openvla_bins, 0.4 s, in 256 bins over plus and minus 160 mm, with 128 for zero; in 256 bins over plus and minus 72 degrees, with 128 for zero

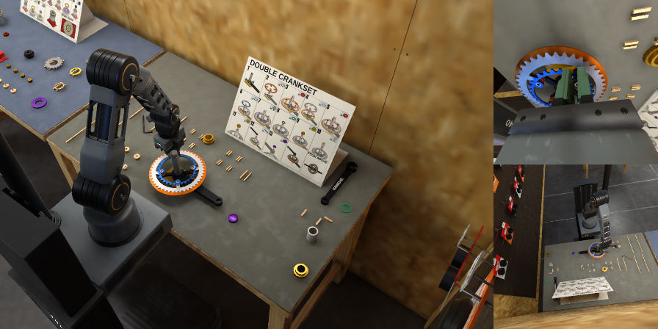R -253 -42 1576, 0 63 78, 57 -64 51, 10. Base. Camera 1273, 0 -63 -78

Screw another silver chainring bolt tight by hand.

137 125 131 128 180 192 1 128 128 128
